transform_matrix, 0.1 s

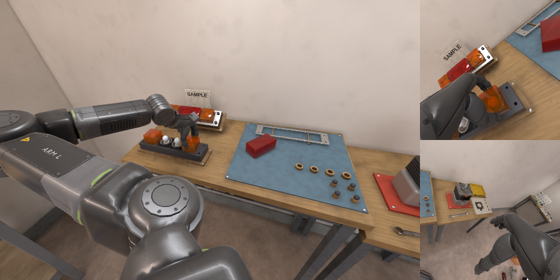R 431 -61 337, 0 0 -100, 100 0 0, 96, tips 15 -12 123, 21 106 124, 4 106 125, -13 107 122, -28 104 102. L 158 629 71, 3 0 -100, -67 -74 -1, 51, tips 14 -12 124, 23 -79 125, 6 -79 125, -10 -43 56, -22 -42 51. Base. Head 69 36. Camera 61 79 485, 25 76 -60, 93 -36 -7
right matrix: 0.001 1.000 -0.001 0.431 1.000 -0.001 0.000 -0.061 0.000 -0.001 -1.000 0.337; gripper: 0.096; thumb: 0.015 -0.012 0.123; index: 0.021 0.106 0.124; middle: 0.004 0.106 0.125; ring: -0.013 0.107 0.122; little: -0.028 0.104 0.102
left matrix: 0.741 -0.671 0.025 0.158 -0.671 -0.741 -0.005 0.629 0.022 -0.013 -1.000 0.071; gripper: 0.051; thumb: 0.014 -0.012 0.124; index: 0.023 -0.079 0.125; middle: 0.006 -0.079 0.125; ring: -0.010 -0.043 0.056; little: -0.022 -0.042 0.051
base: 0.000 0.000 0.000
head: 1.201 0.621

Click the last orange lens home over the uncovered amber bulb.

right matrix: 0.001 1.000 -0.001 0.431 1.000 -0.001 -0.003 -0.059 -0.003 -0.001 -1.000 0.337
left matrix: 0.740 -0.672 0.015 0.156 -0.672 -0.740 -0.015 0.628 0.022 0.001 -1.000 0.064; gripper: 0.037; thumb: 0.015 -0.023 0.123; index: 0.023 -0.074 0.124; middle: 0.006 -0.074 0.123; ring: -0.011 -0.043 0.056; little: -0.021 -0.041 0.052
